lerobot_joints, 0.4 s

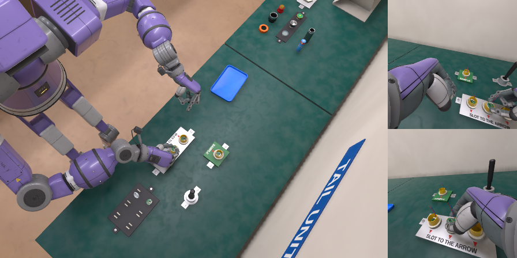R joints 71 16 -81 92 11 -43 105, 489 169 49, -1 69 -72, 100 3 1, 8, tips 15 30 124, 16 60 125, 7 45 64, -10 43 57. L joints -4 65 13 128 40 -46 82, 445 307 137, 30 -52 -80, -85 -52 1, 0, tips 21 -44 81, 18 -48 125, 6 -43 75, -10 -40 66. Torso joints 452. Base. Camera 730 -87 1128, -20 32 -93, 78 62 5
{"right_j1.pos": 70.7, "right_j2.pos": 15.7, "right_j3.pos": -81.3, "right_j4.pos": 92.0, "right_j5.pos": 11.3, "right_j6.pos": -42.5, "right_j7.pos": 105.2, "right_grip.pos": 8, "right_thumb_x.pos": 15.3, "right_thumb_y.pos": 29.5, "right_thumb_z.pos": 124.3, "right_index_x.pos": 15.6, "right_index_y.pos": 59.9, "right_index_z.pos": 125.4, "right_middle_x.pos": 6.7, "right_middle_y.pos": 45.1, "right_middle_z.pos": 63.8, "right_ring_x.pos": -9.9, "right_ring_y.pos": 42.6, "right_ring_z.pos": 56.5, "left_j1.pos": -4.0, "left_j2.pos": 64.7, "left_j3.pos": 13.4, "left_j4.pos": 127.8, "left_j5.pos": 40.1, "left_j6.pos": -45.7, "left_j7.pos": 81.8, "left_grip.pos": 0, "left_thumb_x.pos": 20.8, "left_thumb_y.pos": -43.9, "left_thumb_z.pos": 80.5, "left_index_x.pos": 17.6, "left_index_y.pos": -47.6, "left_index_z.pos": 124.5, "left_middle_x.pos": 6.3, "left_middle_y.pos": -43.4, "left_middle_z.pos": 74.7, "left_ring_x.pos": -10.2, "left_ring_y.pos": -40.3, "left_ring_z.pos": 66.4, "t1.pos": 452.2, "forward.pos": 0.0, "left.pos": 0.0, "turn_left.pos": 0.0}

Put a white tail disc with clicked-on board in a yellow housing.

{"right_j1.pos": 70.7, "right_j2.pos": 15.7, "right_j3.pos": -81.3, "right_j4.pos": 91.9, "right_j5.pos": 11.3, "right_j6.pos": -42.5, "right_j7.pos": 105.2, "right_grip.pos": 6, "right_thumb_x.pos": 15.3, "right_thumb_y.pos": 29.7, "right_thumb_z.pos": 124.3, "right_index_x.pos": 15.8, "right_index_y.pos": 60.0, "right_index_z.pos": 125.1, "right_middle_x.pos": 6.7, "right_middle_y.pos": 44.7, "right_middle_z.pos": 64.3, "right_ring_x.pos": -9.9, "right_ring_y.pos": 42.1, "right_ring_z.pos": 56.9, "left_j1.pos": -4.0, "left_j2.pos": 64.8, "left_j3.pos": 13.4, "left_j4.pos": 127.8, "left_j5.pos": 40.1, "left_j6.pos": -45.7, "left_j7.pos": 81.9, "left_grip.pos": 0, "left_thumb_x.pos": 20.8, "left_thumb_y.pos": -44.0, "left_thumb_z.pos": 80.6, "left_index_x.pos": 17.5, "left_index_y.pos": -48.2, "left_index_z.pos": 125.0, "left_middle_x.pos": 6.2, "left_middle_y.pos": -42.9, "left_middle_z.pos": 75.0, "left_ring_x.pos": -10.2, "left_ring_y.pos": -40.4, "left_ring_z.pos": 66.3, "t1.pos": 452.1, "forward.pos": 0.0, "left.pos": 0.1, "turn_left.pos": 0.0}
